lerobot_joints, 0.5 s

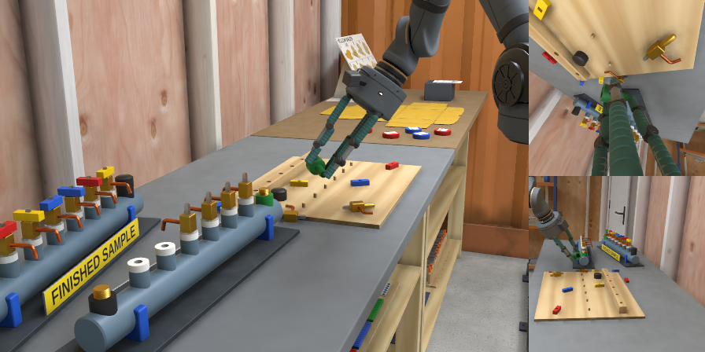R joints 46 5 32 115 45 52 -41, 536 -277 102, 51 32 -80, -77 -23 -59, 39. Torso joints 732. Base. Camera 179 806 397, 39 -88 -27, -92 -40 -2
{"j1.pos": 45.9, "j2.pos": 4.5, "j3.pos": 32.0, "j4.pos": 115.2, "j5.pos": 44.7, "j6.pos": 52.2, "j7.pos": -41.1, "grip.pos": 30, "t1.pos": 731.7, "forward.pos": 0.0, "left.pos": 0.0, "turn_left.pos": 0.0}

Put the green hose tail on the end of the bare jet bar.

{"j1.pos": 47.2, "j2.pos": 6.1, "j3.pos": 35.7, "j4.pos": 116.7, "j5.pos": 51.0, "j6.pos": 62.9, "j7.pos": -37.6, "grip.pos": 0, "t1.pos": 731.7, "forward.pos": 0.0, "left.pos": 0.0, "turn_left.pos": 0.0}
